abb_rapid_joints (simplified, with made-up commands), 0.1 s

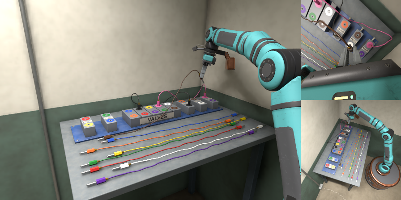R joints 25 23 63 13 90 108, 836 -310 216, 16 17 -97, 73 -68 0, 14. Base. Camera 11 512 452, 82 -48 -32, -50 -86 0
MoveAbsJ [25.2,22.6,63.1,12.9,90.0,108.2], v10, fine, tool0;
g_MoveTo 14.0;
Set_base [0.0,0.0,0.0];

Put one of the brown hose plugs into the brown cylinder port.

MoveAbsJ [27.0,21.5,65.4,21.2,83.5,113.3], v400, fine, tool0;
g_MoveTo 0.1;
Set_base [0.1,0.0,0.0];
